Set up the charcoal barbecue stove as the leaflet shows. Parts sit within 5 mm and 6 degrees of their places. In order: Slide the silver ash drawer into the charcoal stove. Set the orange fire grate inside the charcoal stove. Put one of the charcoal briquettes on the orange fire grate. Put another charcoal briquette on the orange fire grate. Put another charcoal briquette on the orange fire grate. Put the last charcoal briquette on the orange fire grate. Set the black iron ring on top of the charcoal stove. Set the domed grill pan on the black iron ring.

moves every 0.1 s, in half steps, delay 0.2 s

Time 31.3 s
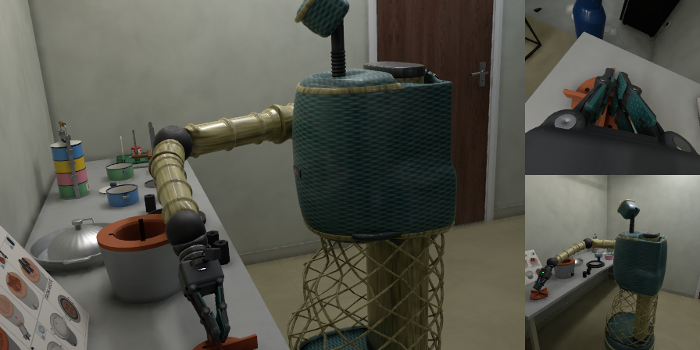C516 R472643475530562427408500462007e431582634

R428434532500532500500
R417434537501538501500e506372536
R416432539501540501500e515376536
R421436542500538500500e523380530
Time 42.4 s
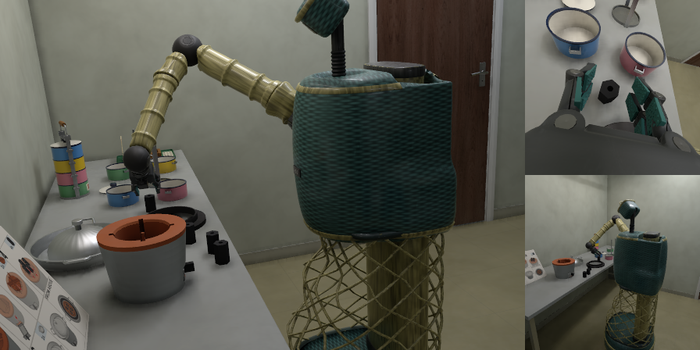C516 R389641713491564576599499513062e434524749

hold
hold
R500500500
hold
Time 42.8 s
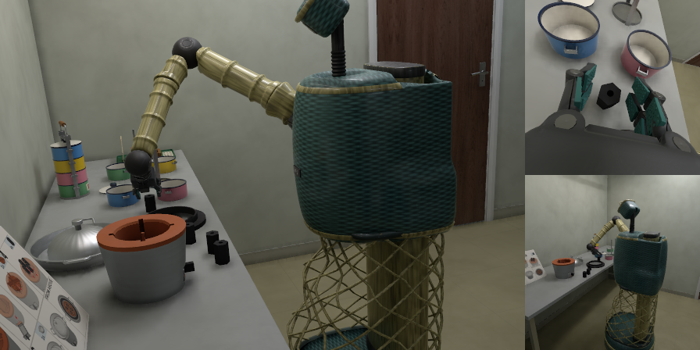C516 R389645716490564576599499514062e434525751

R503500500500500500460
R501498499500500500460
R500498497500500500460
R500498497500500500460
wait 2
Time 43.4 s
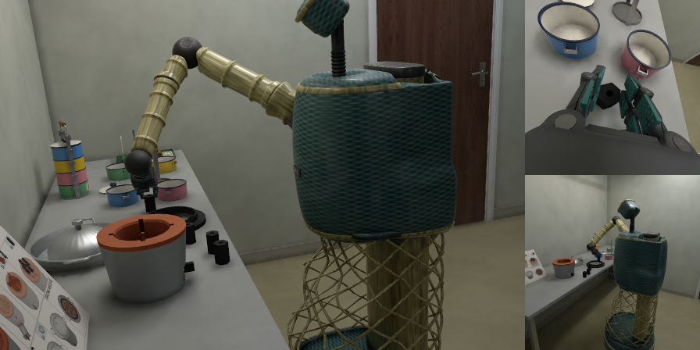C516 R389645716490564576599499514035e434525751

R500486500
R500472497
R503458486500498500500
R508452470500496500500
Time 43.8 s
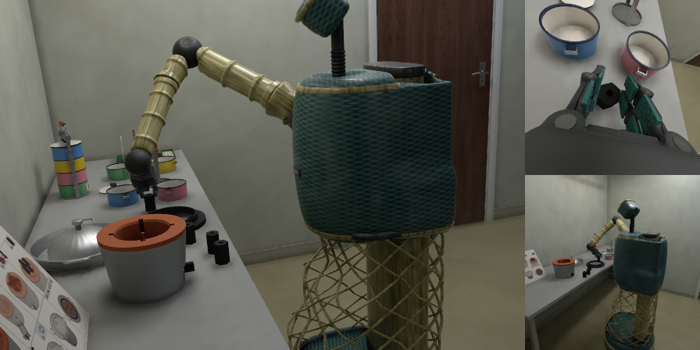C516 R389643716490564576599499514035e434525751

R513450444501492501500e506474475
R518452420501490501500
R521456406500488500500
R521456403500488500500
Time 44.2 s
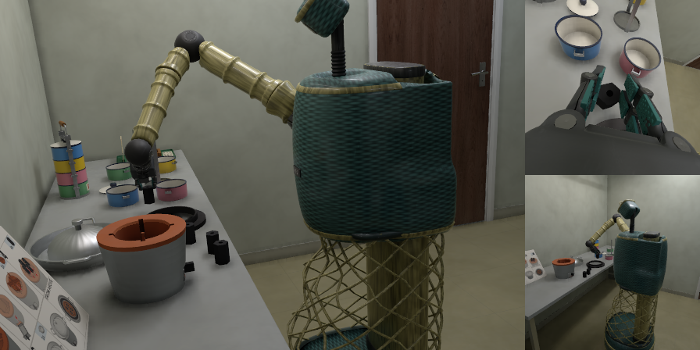C516 R391632705486564576598500519035e436518746

R521458406500488500500
R521458403500488500500e499476438
R520460401500488500500e497480436
R521462400500488500500e503474428
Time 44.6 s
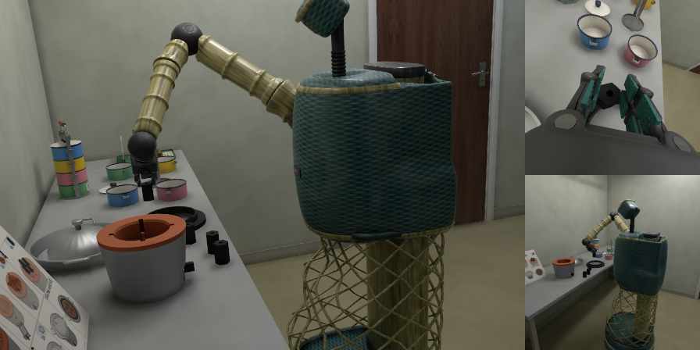C516 R396623684479564574596500528035e436512732

R522464399500486500500e521452403
R522464399500486500500e527452400
R522466399500488500500
R521468400499488499500
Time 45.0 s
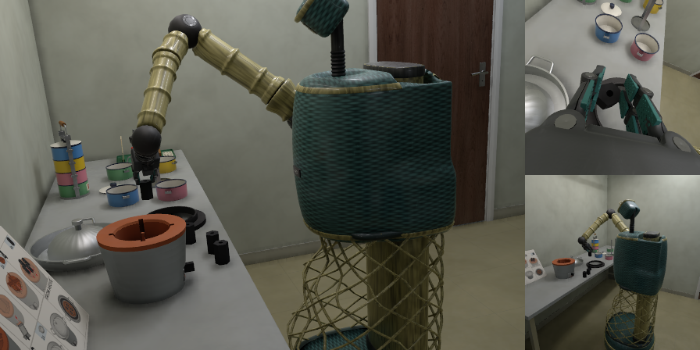C516 R400615663471563572593500537035e439504713

R518470400499488499500
R521472400500488500500
R522472399500486500500
R521472397500486500500e538474409
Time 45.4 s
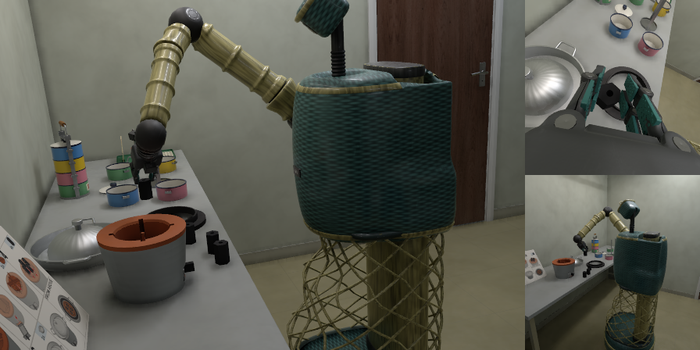C516 R405609641466564569589499545035e442501697

R522472399500486500500e543474409
R524472397499488501500
R522474399499488501500
R520478401500486500500
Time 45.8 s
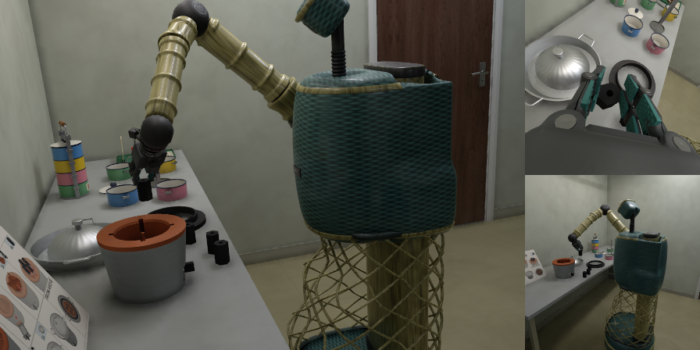C516 R409603621460564566585499553035e448497683

R521480397500486500500
R523482396500486500500
R523486396500486500500
R521492400500488500500e515522431
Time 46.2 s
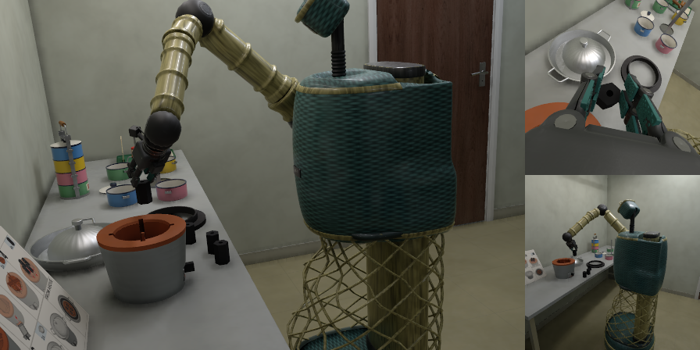C516 R414598596453564561579499562035e454498663

R521498409499488501500
R516504421499490501500
R511504442499492501500
R508504462500494500500
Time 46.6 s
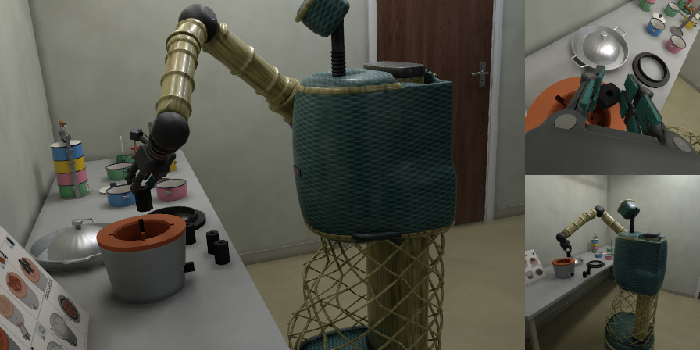C516 R418597578448564557574499568035e457502652

R505504479500496500500
R502502484
R502500490
hold
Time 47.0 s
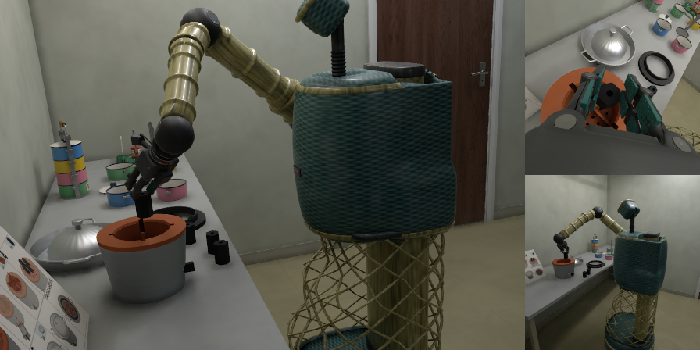C516 R420598570446564555571499570035e459505645

hold
hold
hold
hold
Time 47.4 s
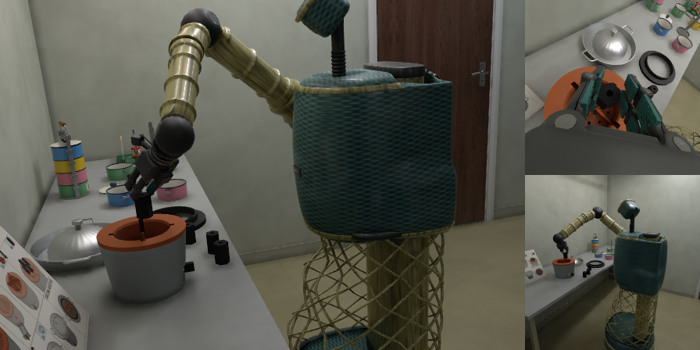C516 R420598570446564555571499570035e459505644

R487502501
R473504504
R456508503499500499500
R450512500497500500500
R465522500
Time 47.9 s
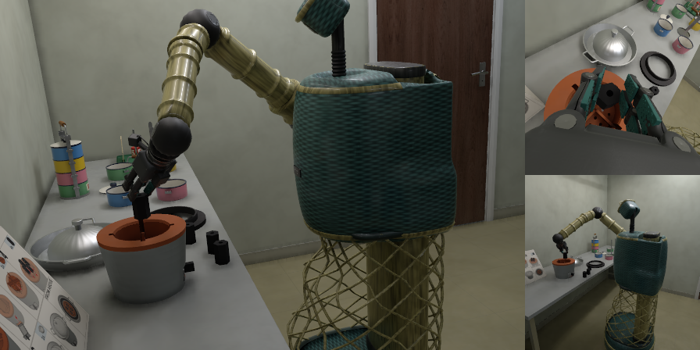C516 R416599570447564555571499570035e457507645

R482530501
R494532500
R499534499
R500542500
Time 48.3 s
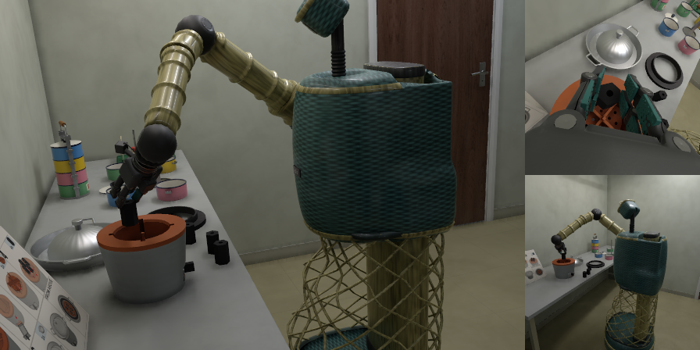C516 R409604570447565555571500570035e455510644

R500548503
R501554501
R501552499
R501544499
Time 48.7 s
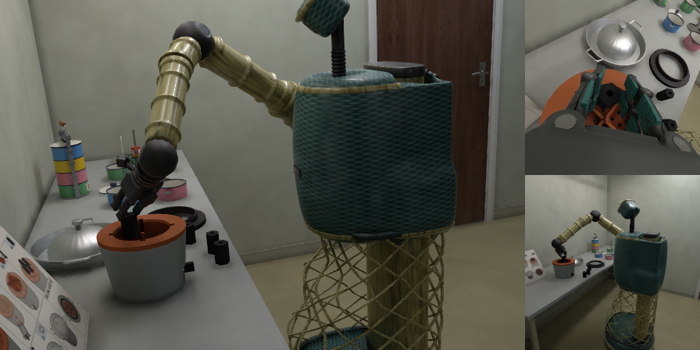C516 R409614571446564555571500570035e452515641

R501532499
R500520500
R500512500
R500506500
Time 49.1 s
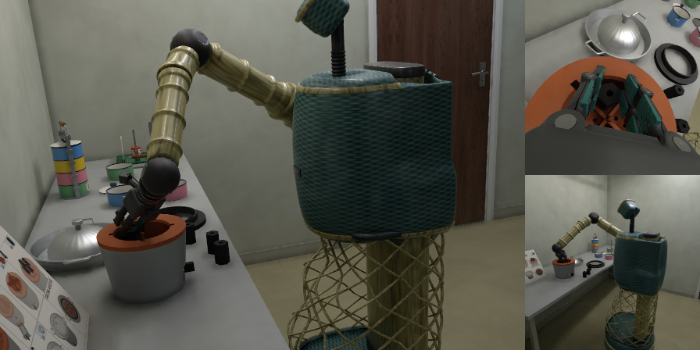C516 R409622570446564555571500570035e451519639

hold
hold
R501504501499500499510
R501504501499500499506
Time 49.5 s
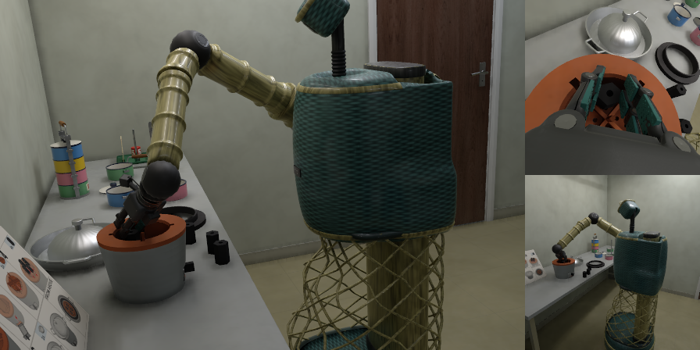C516 R409623570446564555571500570035e451519638

hold
hold
hold
hold
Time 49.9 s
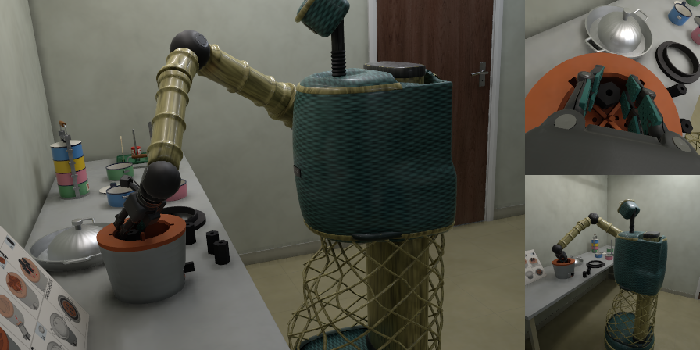C516 R409624570447565554571500570041e451519639

R499488499
R499474499
R500458500
R503448500
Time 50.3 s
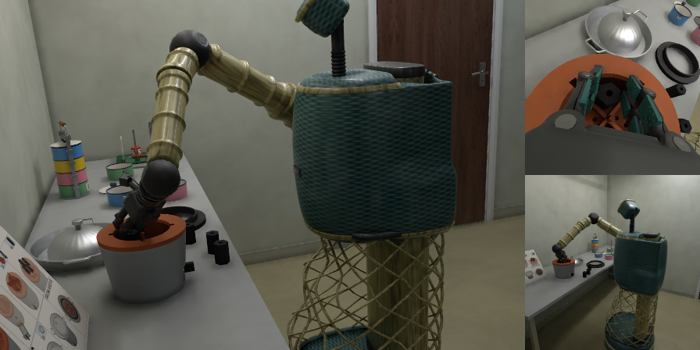C516 R409621570447565554571500570041e451518639

R510440496500498500500
R524440496500494500521
R554456510501484501500e520454530
R579478528501474501500
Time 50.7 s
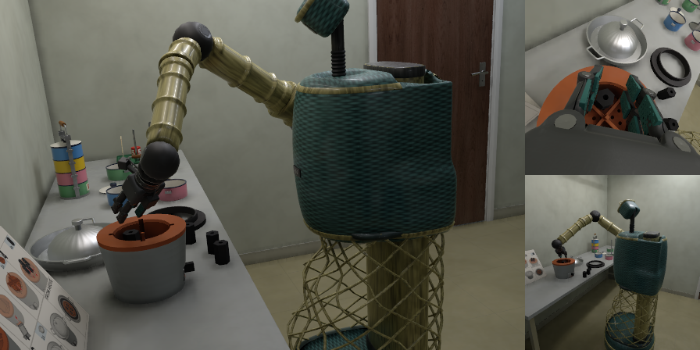C516 R410611570446565554570500571041e453514642

R590490539500466500500
R594496541500464500500
R592500542501466499500
R594504541501466499500
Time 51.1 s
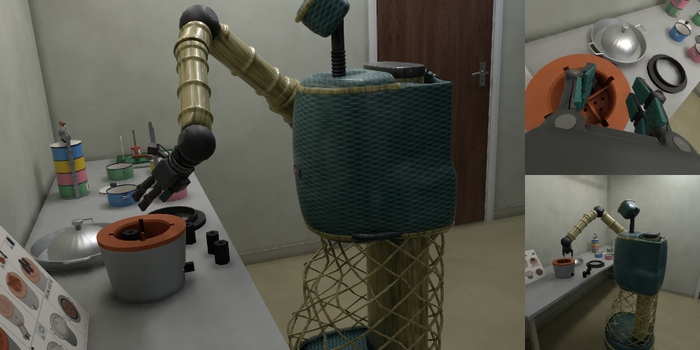C516 R429606577434564539551500586062e460499652

R590510539501466499500
R585518538501464499500
R577532535501464499500e505486517
R571546532500466500500e498498504
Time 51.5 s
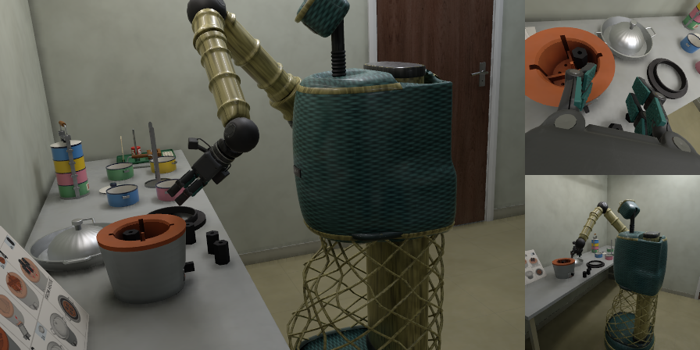C516 R447607584427564523530500595062e464493658

R569558529500466500500e499506490
R567564527501466499500e501510480
R562564524501466499500
R555564523500470497500
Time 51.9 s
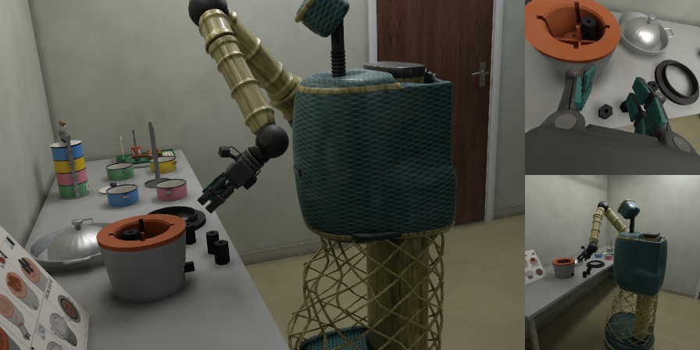C516 R462618591423564503504499600062e465491659

R542554518500476497500
R531540512500482500500
R520524509500488500500e488520484
R510512504e476522498
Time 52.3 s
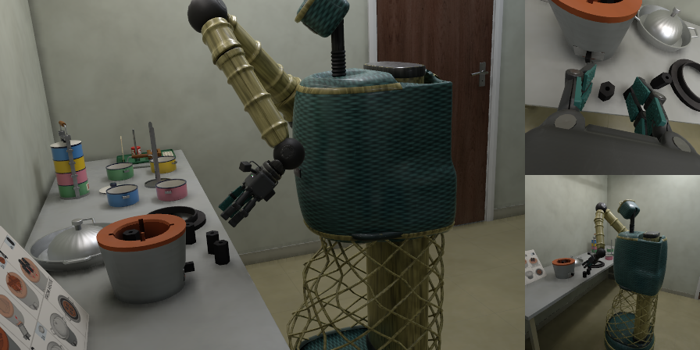C516 R472630596425564488483499599062e465495653

R503504503e480514502
hold
R501500499
hold
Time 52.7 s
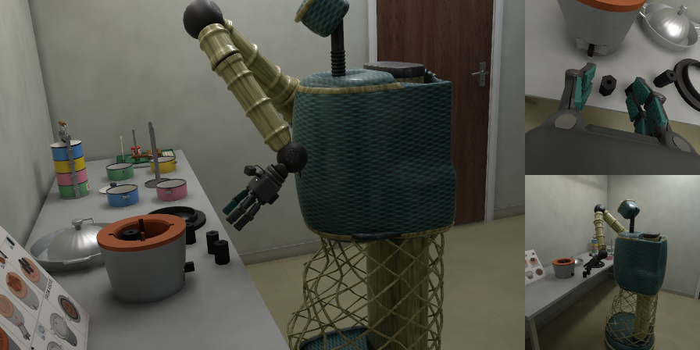C516 R475632597425565485480500598062e461499651

R499500499500498500500
hold
hold
hold
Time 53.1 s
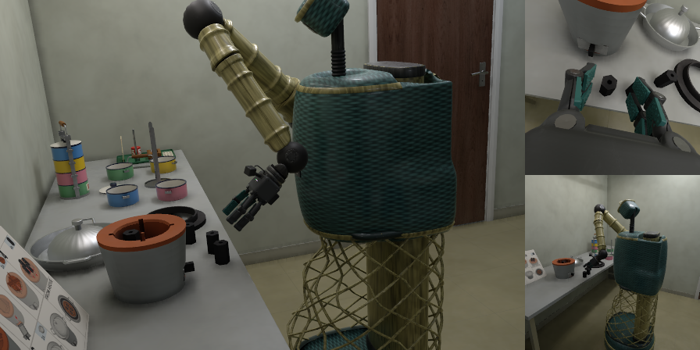C516 R475632597425564484479499598062e461499651

R490510498
R480520497e463534502
R469534494e438560504
R461544490e443560501
R463542491e448558503
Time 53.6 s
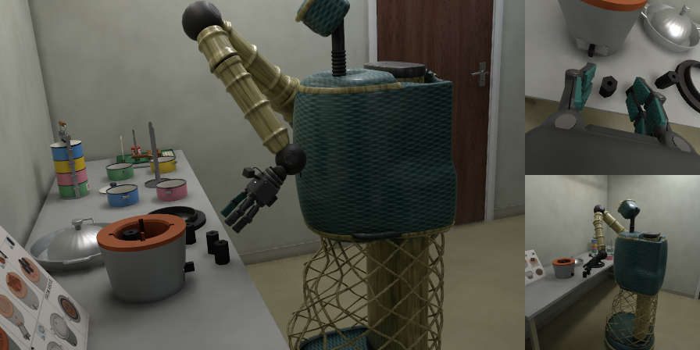C516 R472635596425564484479499598062e454505651

R472534494e443560510
R480524497e459544509
R487514498
R499504499
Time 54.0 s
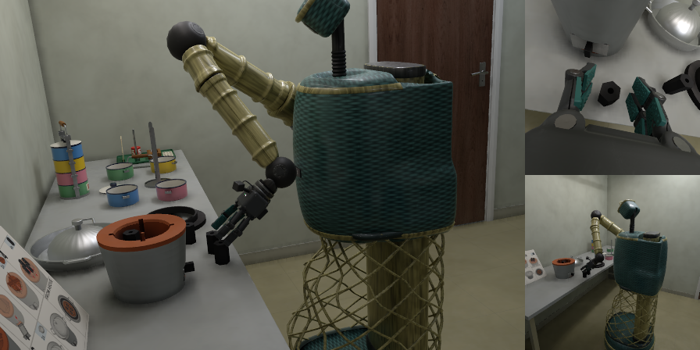C516 R465643594425565484479499598062e446515652

hold
R499500501
hold
hold
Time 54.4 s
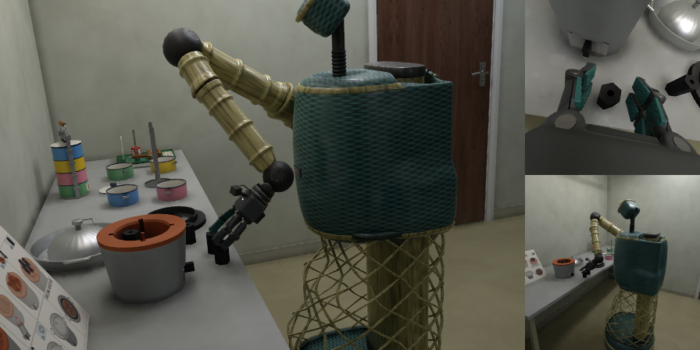C516 R464645594425564484479499598062e443517652

hold
R500500500500500500460
R500500500500500500460
R501500499500500500460
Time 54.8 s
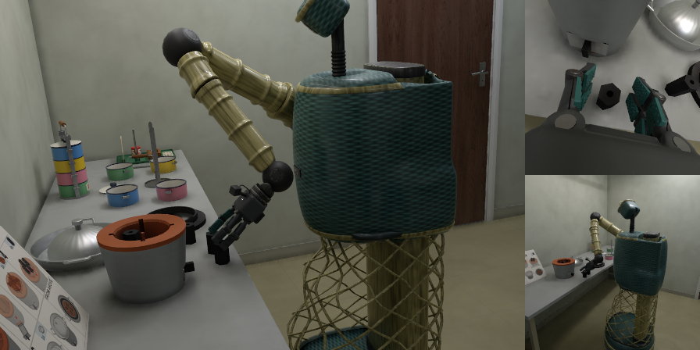C516 R464645594425565484479499598062e443517652

R501500499500500500460
R500500500500500500490
R500500500500500500490
R500500500500500500490
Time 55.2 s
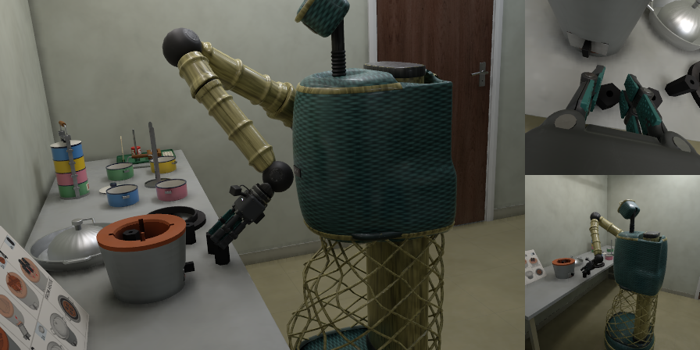C516 R464645594425564484479499598035e444517652

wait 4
R500486500
R500470500500498500500
R499452499500494500500
R496438496500488500500
R488422490500478500500
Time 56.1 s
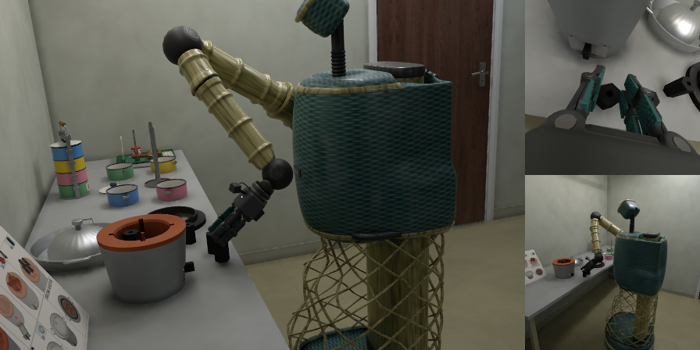C516 R464641594426565483477499597035e444513657

R483410485500468500500
R479404484500464500500e511440622
R478404482500462500500e514446628
R478404480499460501500
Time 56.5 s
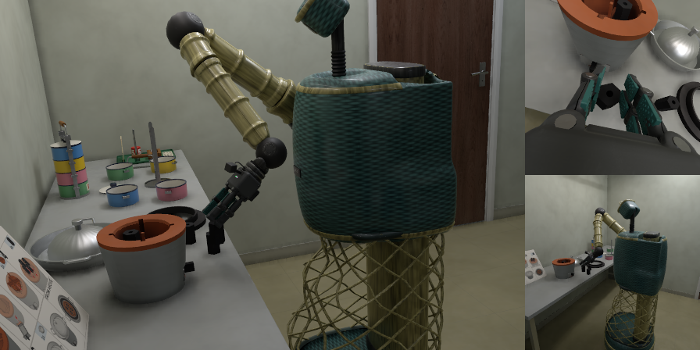C516 R461626592429565473463499593035e445504671

R478406480499460501500
R474414478500462500500
R468420475500462500500
R460432469499462499500
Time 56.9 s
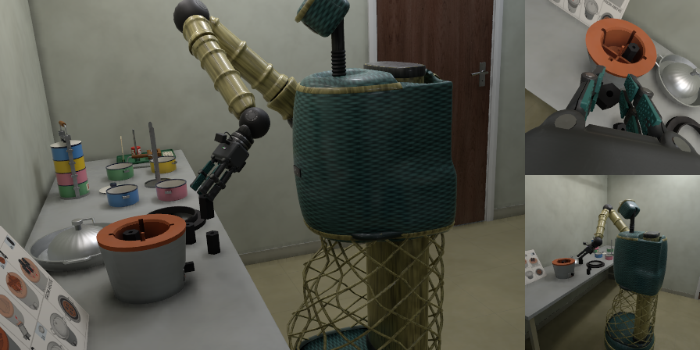C516 R457606588439565454439499579035e448495699

R451448463499460499500
R439478453500460500500
R431506444500462500500
R432528446500464500500
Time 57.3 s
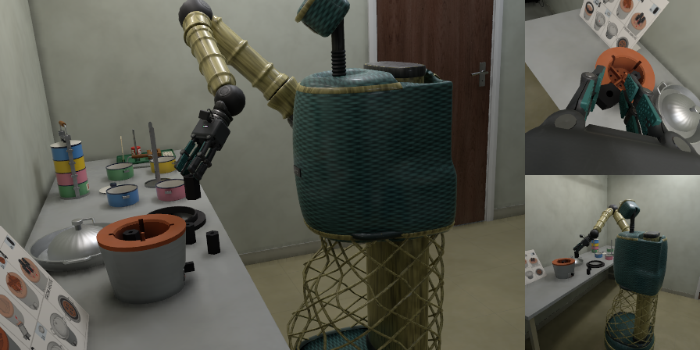C516 R447590580458565437417500556035e447496720

R440534455497468500500e471532484
R457530469497476500500e482520481
R472524479500484500500e491510481
R485518484501490501500
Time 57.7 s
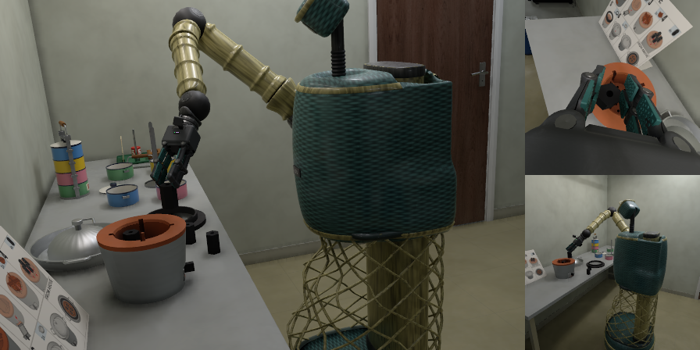C516 R434596570475564428406500533035e441502717

R489510488500494500500
R493506496
hold
hold
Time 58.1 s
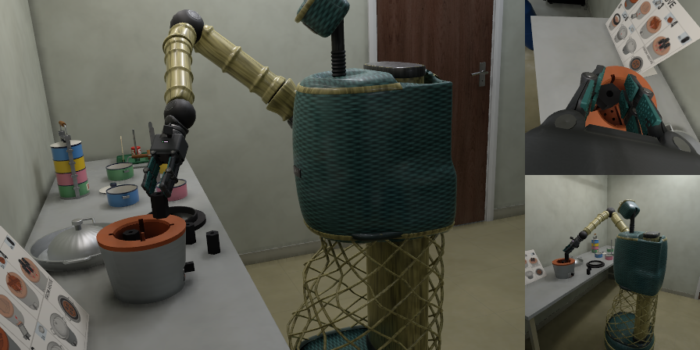C516 R431598567480564426404500526035e440503715

hold
hold
R490500493
R478502485
R457504475
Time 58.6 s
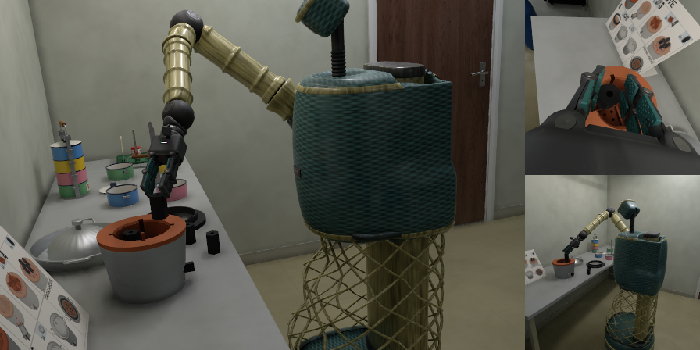C516 R431599567480564426404500526035e440503715

R442506465503500500500
R436506462
R443510466
R461518479
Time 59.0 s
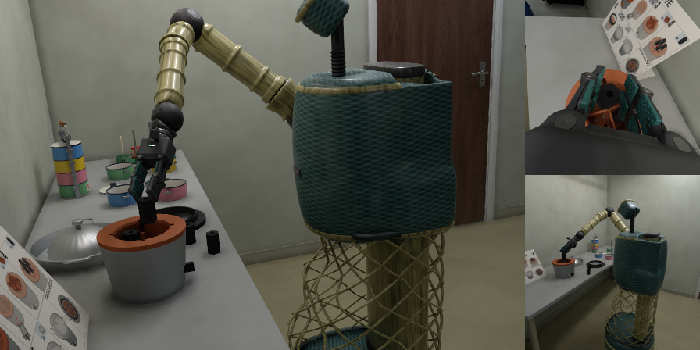C516 R422600562481565427403501526035e442500707

R478526491
R492532497
R499536499
R501542499
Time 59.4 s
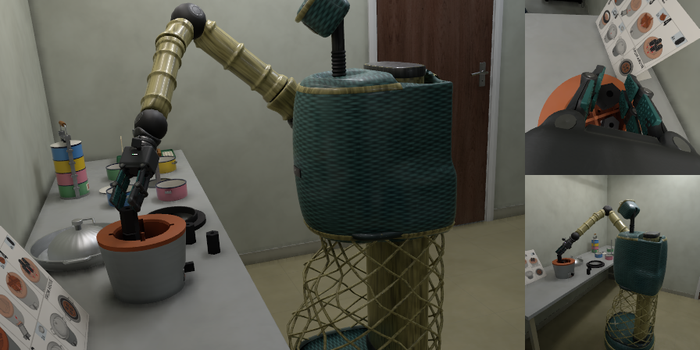C516 R413604556480566427403500526035e443500698

R500548500
R501554501
R501554501
R500544500
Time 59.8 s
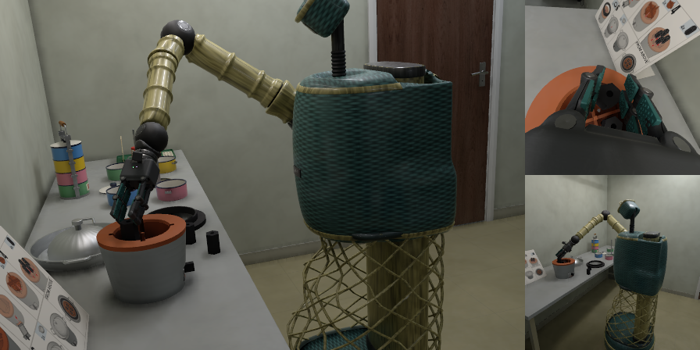C516 R413613556480566427403500526035e433513701

R501532499
R501520499
R503512500
hold
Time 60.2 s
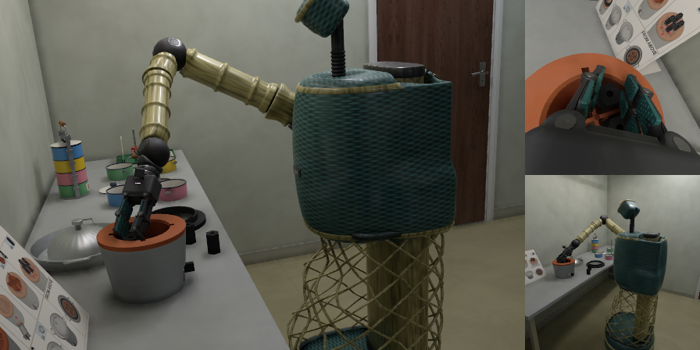C516 R413623556480565427403500526035e424526703

R500504500
R500504500
hold
R500504500501500499510
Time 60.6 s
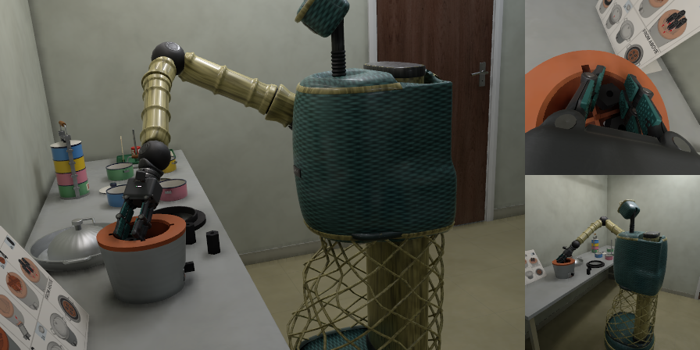C516 R413624556480565426403500526035e424527704

R500504500501500499506
hold
hold
hold
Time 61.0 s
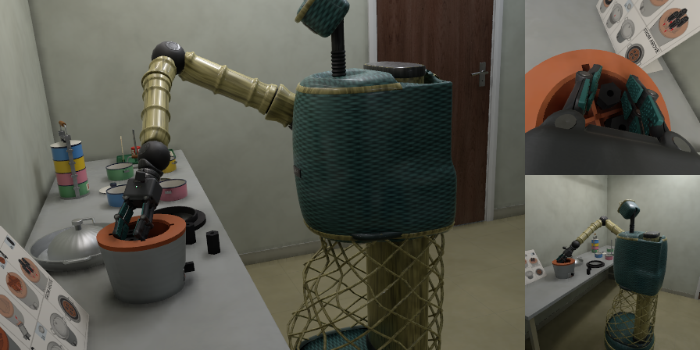C516 R413624556481565427403501526043e424527703

hold
R500486500
R500470500
R501456499
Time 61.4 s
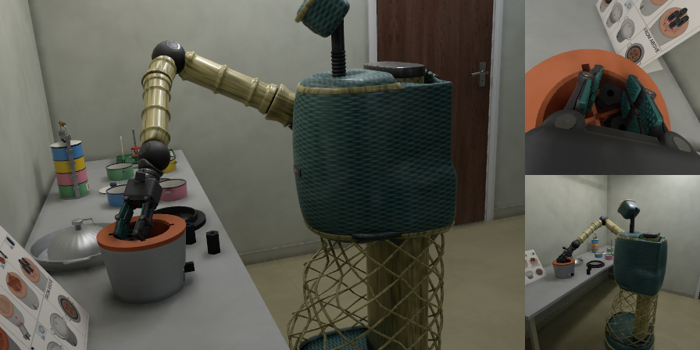C516 R413624556481565427403500526041e424526703

R503444503
R511436517
R522438535504496499521
R535458555510492499500e582396505
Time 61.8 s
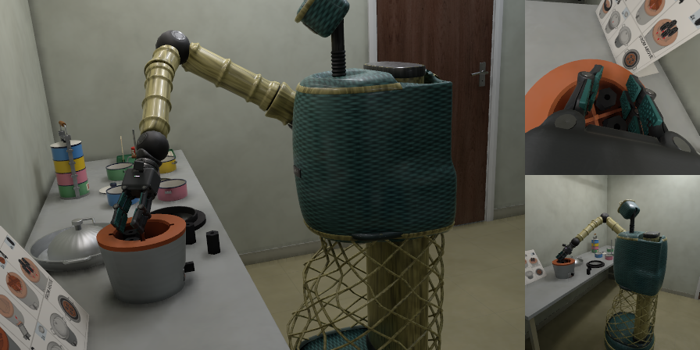C516 R413616557481565427403501526041e430516702

R546480566513490499500e543450542
R555504578513486496500e498506582
R559516588516484496500e479534600
R566522589517482498500e475544601
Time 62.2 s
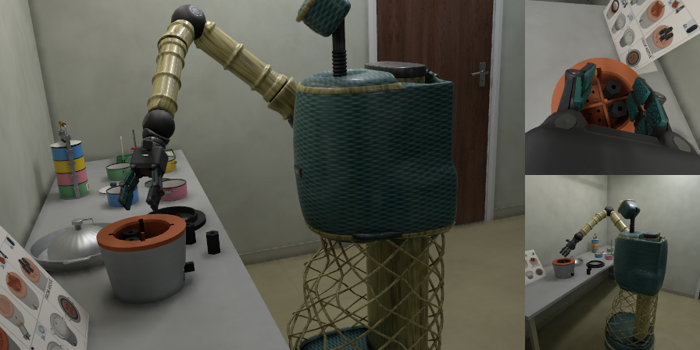C516 R420606567484569430402500522062e443499707

R568526587517482498500
R566534587517484498500
R563542587517484498500
R563546584517482498500
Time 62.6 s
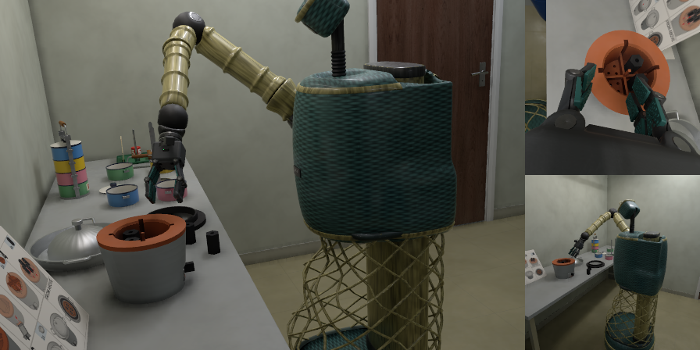C516 R435611588494578437400500509062e440506730

R560552581518482499500
R553556574518484499500
R551560565517484500500
R540554551514486500500
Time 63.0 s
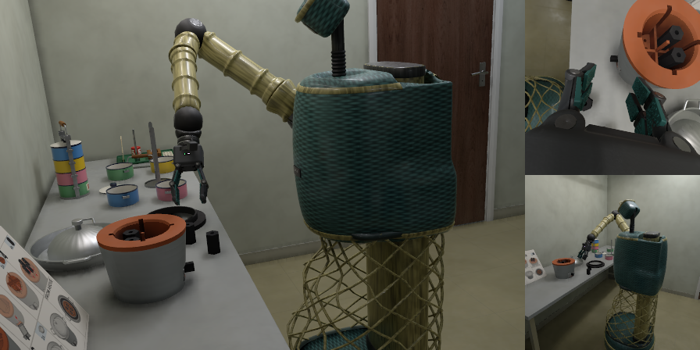C516 R446619604501584445400500498062e440510739

R525540532510490499500
R514528517507494499500
R508518512
R506510506503498500500
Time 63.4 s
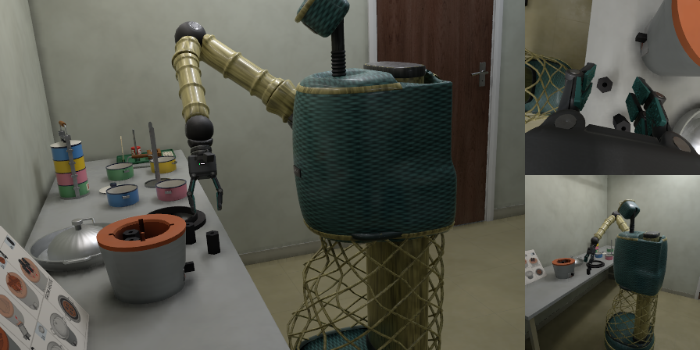C516 R455631616506589454401501488062e438513742

hold
hold
hold
hold
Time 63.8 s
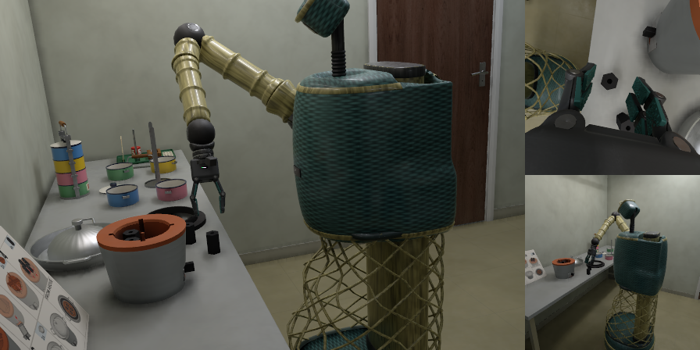C516 R456632617507589455401501487062e438513741

R503510494
R505522487e497486462
R505538479500502500500e492486439
R505546473e485494432
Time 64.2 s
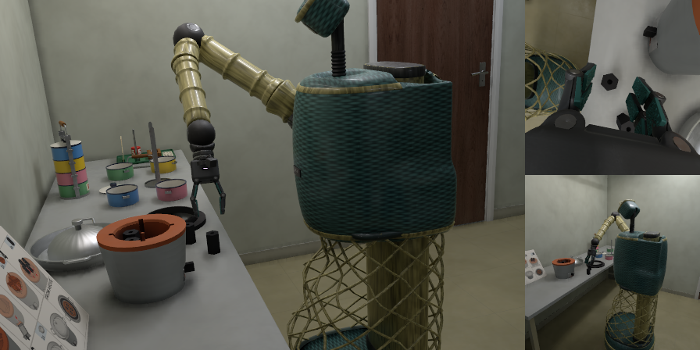C516 R456634616507589456401501487062e438513740

R503546477e482506440
R500538483499502501500e484510454
R502524487e489510471
R503512492
